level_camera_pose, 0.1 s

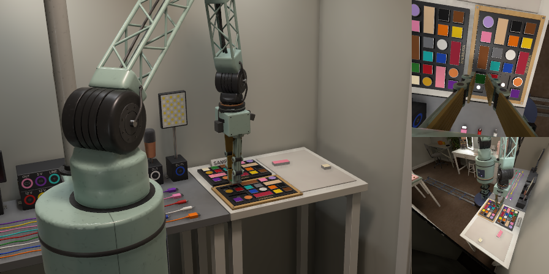R 67 741 1774, 0 100 0, 37 0 -93, 27. Base. Camera 795, -1 32 95, 100 4 0
R517685694500600500537500407027 B500500500

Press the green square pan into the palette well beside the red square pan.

R517685694500600500537500407018
